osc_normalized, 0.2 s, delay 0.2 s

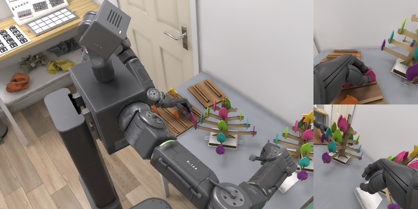R 448 -322 142, -10 27 -96, 78 62 10, 14, tips 10 28 104, 18 54 105, 4 54 105, -10 61 102, -23 63 92. L 407 106 45, 22 -66 -71, -97 -24 -8, 0, tips 12 -35 104, 19 -47 106, 3 -47 106, -11 -61 102, -23 -63 92. Base. Camera -123 -820 1139, 27 68 -69, 87 -48 -13

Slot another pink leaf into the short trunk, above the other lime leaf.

[0.000, 0.000, 0.000, 0.000, 0.000, 0.000, 0.65, 0.000, 0.000, 0.000, 0.000, 0.000, 0.000, 0.000, 0.000, 0.000, 0.000, 0.000, 0.000, 0.000, 0.000, 0.000, -0.001, -0.002, 0.038, 0.000, 0.000, 0.000, 0.99, 0.000, 0.000, 0.000, 0.000, 0.000, 0.000, 0.000, 0.000, 0.000, 0.000, 0.000, 0.000, 0.000, 0.000, 0.000, 0.000, 0.000, 0.000]
